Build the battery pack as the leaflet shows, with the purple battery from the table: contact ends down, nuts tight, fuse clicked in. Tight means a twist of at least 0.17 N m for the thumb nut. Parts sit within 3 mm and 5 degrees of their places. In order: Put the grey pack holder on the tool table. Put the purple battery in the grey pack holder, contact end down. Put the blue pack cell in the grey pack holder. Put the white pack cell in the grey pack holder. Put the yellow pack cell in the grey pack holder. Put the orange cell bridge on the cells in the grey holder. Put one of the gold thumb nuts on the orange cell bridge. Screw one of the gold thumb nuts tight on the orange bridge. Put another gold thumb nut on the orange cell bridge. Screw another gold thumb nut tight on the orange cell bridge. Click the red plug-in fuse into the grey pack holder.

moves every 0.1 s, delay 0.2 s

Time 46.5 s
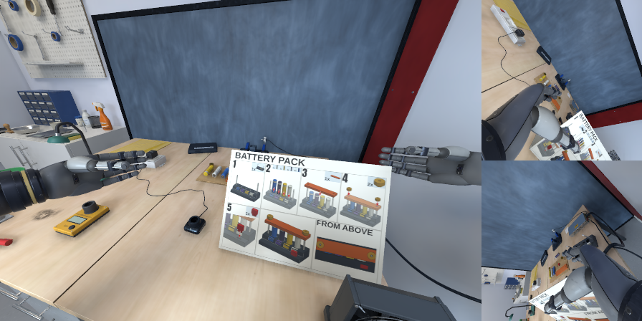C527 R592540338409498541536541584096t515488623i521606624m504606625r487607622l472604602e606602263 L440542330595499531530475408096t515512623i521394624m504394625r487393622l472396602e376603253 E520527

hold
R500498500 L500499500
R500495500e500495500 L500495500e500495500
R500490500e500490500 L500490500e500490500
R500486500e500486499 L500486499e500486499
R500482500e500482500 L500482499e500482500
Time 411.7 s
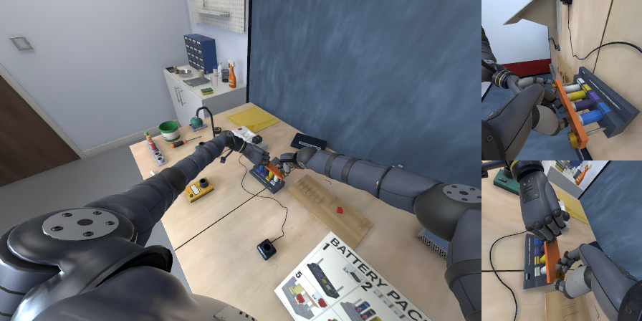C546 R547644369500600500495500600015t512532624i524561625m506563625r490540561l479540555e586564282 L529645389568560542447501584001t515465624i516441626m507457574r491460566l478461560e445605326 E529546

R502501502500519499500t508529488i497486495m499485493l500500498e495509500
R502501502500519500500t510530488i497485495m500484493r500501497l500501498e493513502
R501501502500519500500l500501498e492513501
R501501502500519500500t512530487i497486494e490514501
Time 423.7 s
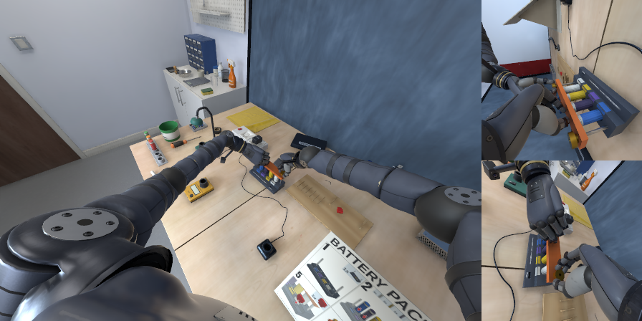C546 R547644370500600500480500598015t515531624i524561626m506562625r490540564l479539557e588565281 L529645390568559542447501585001t515465624i516441626m507457574r491460566l478461560e445605326 E529546

R501501502499511500500m500484493l501501498 Li501500499
R501501502499517500500t503530487r500500497l500500498e493491504
R501502502499518500500
R501501502500518500500t506530487r500501497l500500498e494504503 Lt503501500i502500500
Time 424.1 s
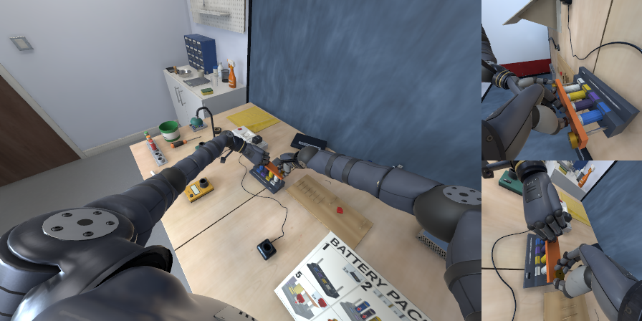C546 R547644369500600500491500600013t514532624i526560626m505562625r490540561l479540555e586564282 L529645390568560543447501584001t515465625i516441625m507457574r491460566l478461560e445605326 E529546

R502501502500519500500e495512502
R502501502500515500500 Li502501500
Rt510530487m500483492r500501498l500501499
R502501502499502499500
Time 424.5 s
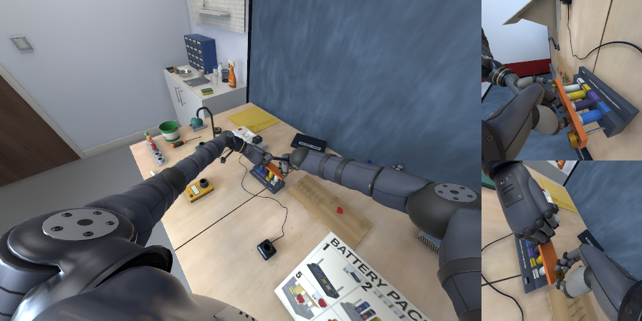C546 R547644369499600500518500598012t510533623i526558625m506562626r490541558l479540552e584566282 L529645390568559543447501584002t515465624i516440625m507457574r491460566l478461560e446605326 E529546

Rt512530487r500501499l500501499
hold
R502501502500504500500t513530487i494484493r499502499l500501499e499505500 Li501502500
R502501502500512500500e495510501
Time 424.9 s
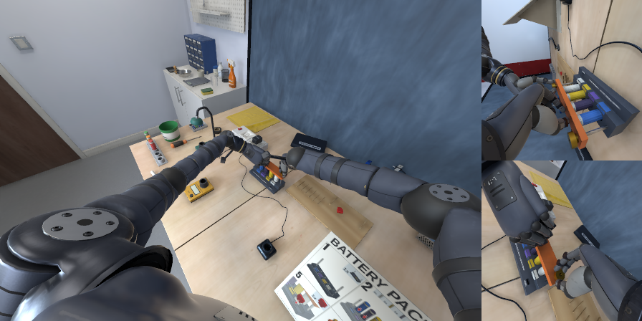C546 R547644369500600500521500598012t510533624i526558625m507563626r490542556l478541551e583566283 L529645390568559542447501585002t515465624i516440625m507457574r491460566l478461560e446605326 E529546

R502501502499517500500t514531486e491513501
R503501502499519500500e488514503
R503501502499515500500 Li502502500
R502501501t514531486 Lt504501500
